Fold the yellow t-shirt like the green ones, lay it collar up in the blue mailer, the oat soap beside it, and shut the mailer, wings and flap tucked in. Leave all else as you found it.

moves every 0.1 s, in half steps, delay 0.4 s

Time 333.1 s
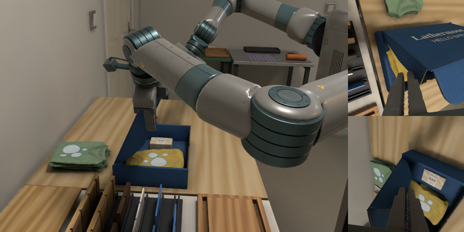C522 R495593532445574461582556492005e571515629 L488592457505588547510453588007e541548362

R526528496 L524528496
R524530496 L524528498
R522530497 L522530497
R522530499 L522530497
R522530499 L520530497e509512491
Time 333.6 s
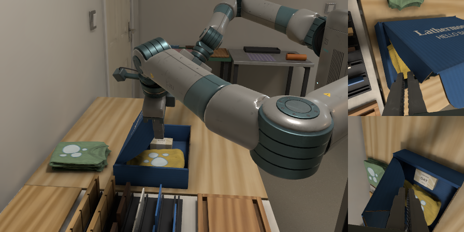C522 R500598532445574461582556492005e572520630 L494597456505588547510453588007e544551359

R520530499 L520530499e509512491
R518532499 L518532499e508512493
R516532499 L518534499
R516534499 L514532497
R514532499 L514532497
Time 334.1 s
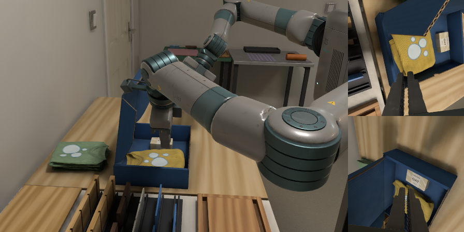C522 R505605531446574461582556492005e572525631 L498604456505588547510453588007e546554357

R512530499 L512530499
R510528497 L512528499
R508520497 L508520499
R506514500 L506514498
R504506500
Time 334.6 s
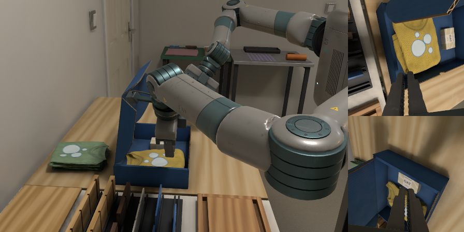C522 R508612531446574461582556492005e571531632 L501611456505588547510453588007e548556355

hold
hold
hold
R500496502500498500503 L500496498
R498490504502496500507 L498490496500496498504
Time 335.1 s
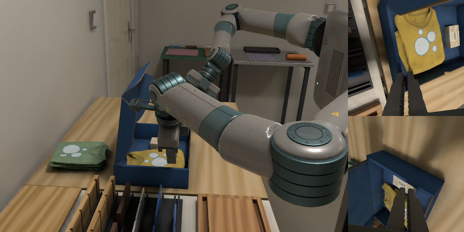C522 R509616531446574461582556492005e571535632 L502615455505588547510453588007e549559355

R495482512502492498500 L493480490500494496500
R493472517504486498505 L491470485500490496506
R490464523504482498500e519454507 L487462479500488494500
R486456527506478496508e523454510 L482456477499484492508
R476452534506476496500e523460508 L474452474499482490500
